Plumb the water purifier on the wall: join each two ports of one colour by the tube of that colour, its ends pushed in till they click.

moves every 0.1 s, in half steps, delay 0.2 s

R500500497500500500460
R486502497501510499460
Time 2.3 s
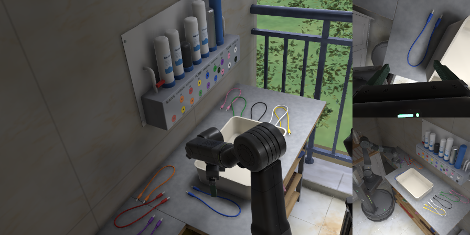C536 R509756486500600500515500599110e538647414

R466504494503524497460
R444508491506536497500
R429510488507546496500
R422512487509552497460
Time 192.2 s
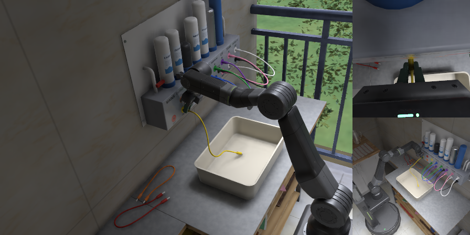C536 R486718567466591523556500583012e566659484

hold
hold
R503498497500500500516
R500498500
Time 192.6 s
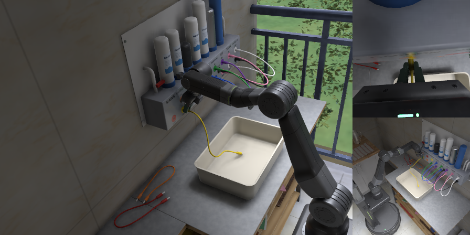C536 R486718567465591524556500583012e567659483

hold
hold
R501498499
hold
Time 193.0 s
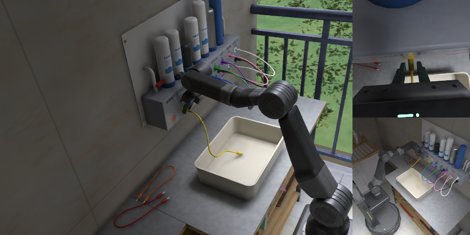C536 R486718567465591523556500583028e567659483

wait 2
R518468490497504500500
R537440483494510503500
R553446482489522506500
R561474488484534507500
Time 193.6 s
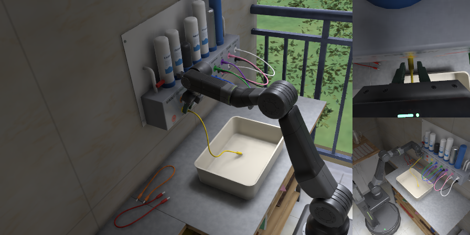C536 R489713566466591523558501581028e570657481

R559502495482540507500
R558522496479544507500
R557536498480544508500
R555538496482544507500
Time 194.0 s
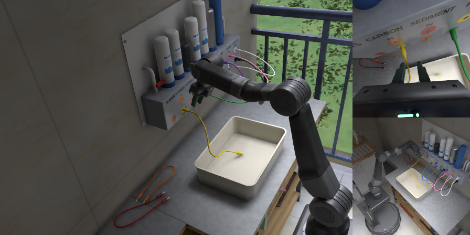C536 R500709564466592521574512566028e576654478

R554542498482544507500
R551546498483544505500
R552550496483546505500
R550552496483546505500
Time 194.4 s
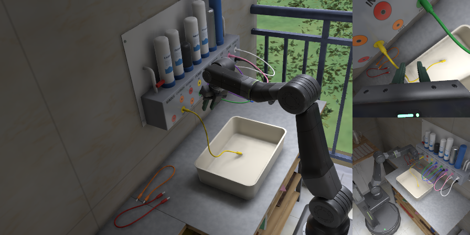C536 R513719564467593518592526530028e583651476

R550552496483546505500
R547554496483546505500
R547558496483546505500
R544560496483544505500
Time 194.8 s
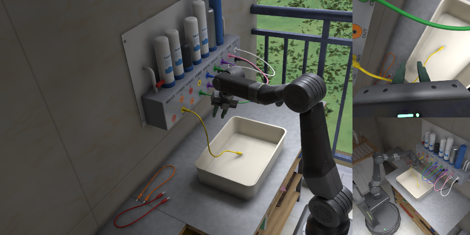C536 R524731563470594517594532493028e586650476

R544560496483544505500
R542560495484546504500
R542560498486546503500
R541560499486544503500
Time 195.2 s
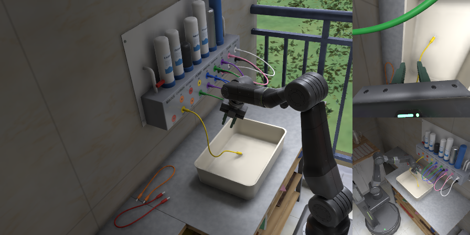C536 R533745563471595515584533457028e587651478

R541558502484546504500
R538556505483546503500
R534558509486542503500
R528560512487536501500
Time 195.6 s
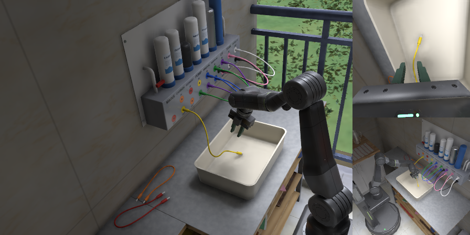C536 R542758563473595513562527426028e586653484

R518564513492528500500
R507564510494520500500
R499552504497510500500
R497538500
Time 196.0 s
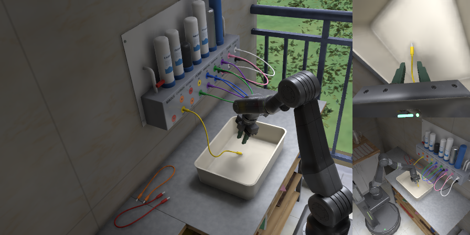C536 R547773566475596511541521411028e583657493

R499520499
R500506497500500500500
hold
hold
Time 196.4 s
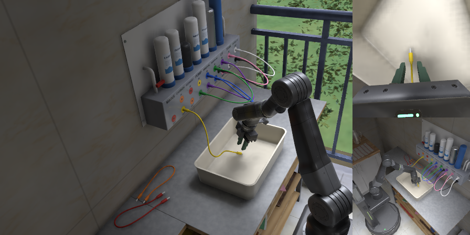C536 R547780567476596511539520410028e581659496

R493524501500502497500
R486548506500504494500
R486552506
R490540504
